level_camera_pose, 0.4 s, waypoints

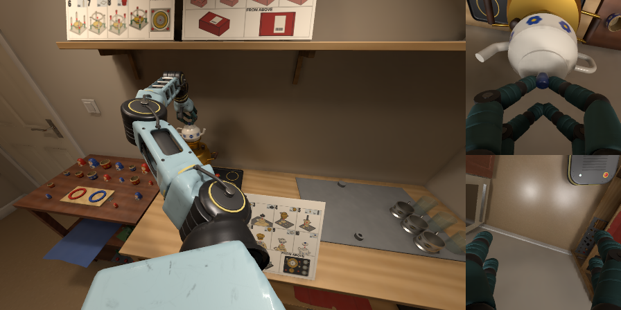R 372 250 -497, 0 100 0, -21 0 98, 112, tips 19 -66 131, 19 66 131, -19 66 131, -19 -66 131. L -220 316 742, 1 90 43, -100 2 -1, 9, tips 18 11 130, 19 -14 131, -19 -5 130, -19 5 130. Base. Head 78 36. Camera 1517, 0 59 81, 100 0 0
R593562126500600500479500598112t500500500i500500500m500500500r500500500 L445579435501590543400502499009t500500500i500500500m500500500r500500500 B500500500 E500500

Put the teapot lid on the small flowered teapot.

L445579435501590543400502499020t500508500i500492500m500490500r500510500 E497500
